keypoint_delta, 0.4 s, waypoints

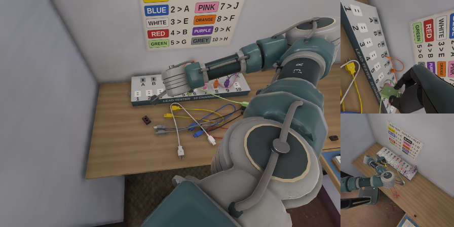R 81 497 446, 57 80 18, -32 2 95, 5, tips 17 31 124, 16 58 125, 7 45 62, -10 43 56, -22 42 50. Base. Head -45 57. Camera 694, 0 84 54, 100 0 0

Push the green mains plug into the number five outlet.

R471560557526479485536479478t502526490i505474488m500500500r500500500l501499501 B500499500
